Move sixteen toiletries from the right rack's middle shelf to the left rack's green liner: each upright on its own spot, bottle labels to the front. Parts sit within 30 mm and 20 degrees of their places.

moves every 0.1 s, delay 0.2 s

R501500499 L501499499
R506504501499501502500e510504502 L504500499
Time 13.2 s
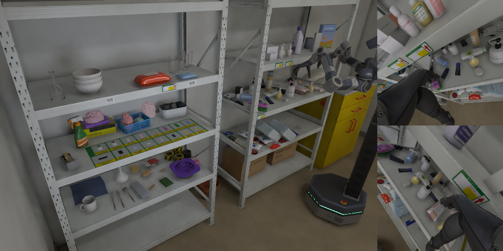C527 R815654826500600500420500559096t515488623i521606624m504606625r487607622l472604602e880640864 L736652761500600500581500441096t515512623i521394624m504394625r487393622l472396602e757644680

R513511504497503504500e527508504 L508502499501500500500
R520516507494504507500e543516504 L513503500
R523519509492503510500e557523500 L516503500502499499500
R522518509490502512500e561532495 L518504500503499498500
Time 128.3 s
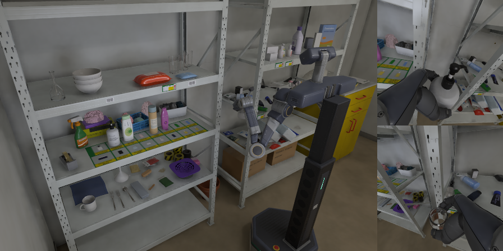C527 R674692711446577466446500584042t515517624i523572625m506576625r490543555l478542551e774706689 L597680662553564555572499431070t515495625i524410626m506410625r490457556l478458551e604709570

B502566500
B501567500
B501568500
B502568500
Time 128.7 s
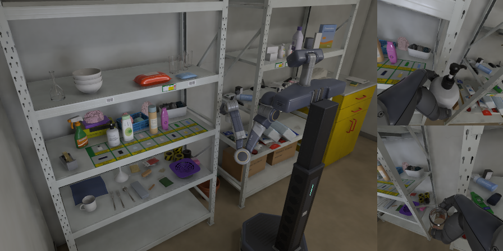C527 R649692696446577465446500584042t515517624i523572625m506576625r490543555l478542551e749706674 L572680647553564555572499431070t515495625i524410626m506410625r490457556l478458551e579709555

B502569500
B502569500
B501569500
B501569500
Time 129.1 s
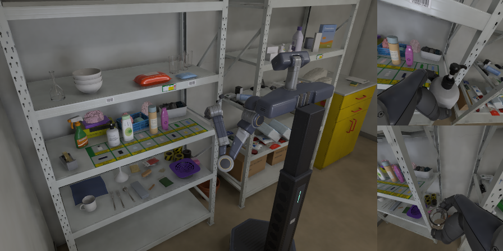C527 R623692680446577466446500584042t515517624i523572625m506576625r490543555l478542551e723706658 L545680631553564555572499431070t515495625i524410626m506410625r490457556l478458551e553709539

B501569500
B502568500
B502567501
B502567500
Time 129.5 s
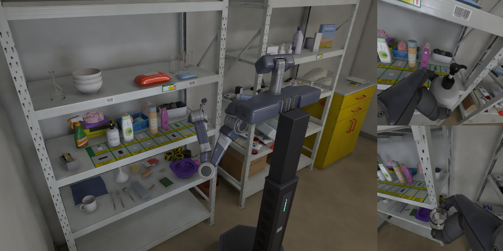C527 R596692664446577466446500584042t515517624i523572625m506576625r490543555l478542551e697706642 L519680614553564555572499431070t515495625i524410626m506410625r490457556l478458551e527709523

B501566500
B501564500
B502562500
B502561500
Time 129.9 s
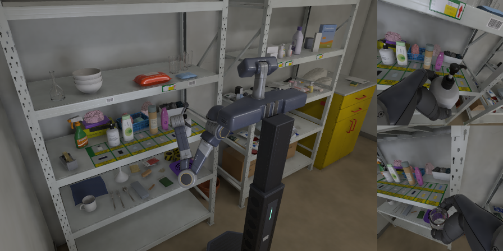C527 R571692649446577465446500584042t515517624i523572625m506576625r490543555l478542551e671706626 L493680599553564555572499431070t515495625i524410626m506410625r490457556l478458551e501709507

B501559500
B501557500
B501555500
B501552500
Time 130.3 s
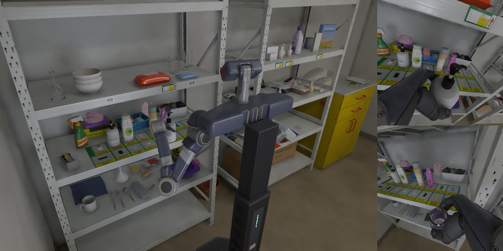C527 R548692635446577466446500584042t515517624i523572625m506576625r490543555l478542551e648706612 L470680585553564555572499431070t515495625i524410626m506410625r490457556l478458551e478709493

B501550500
B501547500
B501544500
Rm500480493 B501541500
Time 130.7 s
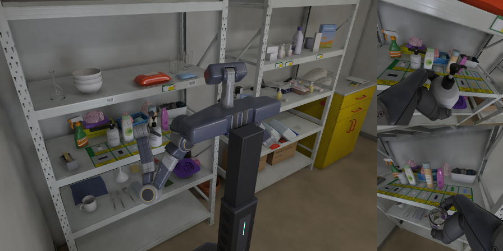C527 R528692622446577466446500584042t515517624i523572625m506576625r490543555l478542551e627706600 L450680573553564555572499431070t515495625i524410626m506410625r490457556l478458551e458709481

B501539500
B501535500
B501532500
B501528500
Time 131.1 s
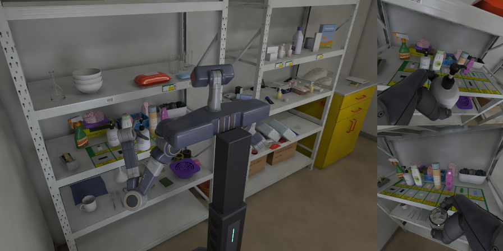C527 R512692613446577466446500584042t515516624i523572625m506575625r490543555l478542551e611706590 L435680563553564555572499431070t515495625i524410626m506410625r490457556l478458551e441709471

B501525500
B500521500
B500518500
B500514500
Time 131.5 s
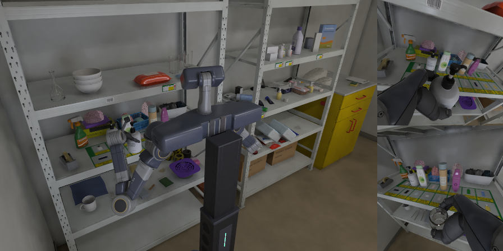C527 R502692607446577466446500584042t515516624i523572625m506575625r490543555l478542551e600706583 L424680557553564555572499431070t515495625i524410626m506410625r490457556l478458551e430709464

B501510500
B500507500
hold
hold
